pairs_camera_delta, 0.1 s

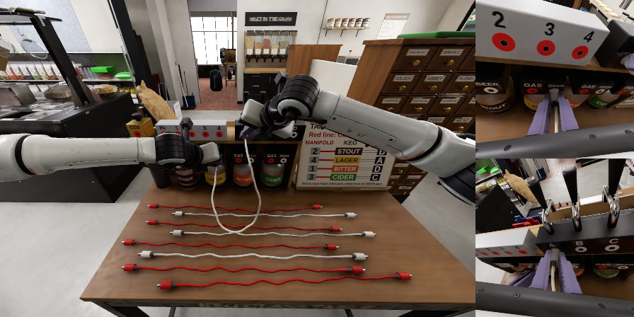R 29 -76 529, -30 12 95, 91 34 25, 17. L -78 15 591, 26 13 96, 94 -26 -22, 16. Base. Head 0 35. Camera 534, 0 -82 -57

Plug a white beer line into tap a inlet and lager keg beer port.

R: position x=+0 y=+0 z=-2 rotation rx=+0.1 ry=+0.0 rz=+0.0 grip=+15 | L: position x=-1 y=+1 z=-1 rotation rx=+0.0 ry=-0.2 rz=+0.0 grip=+11
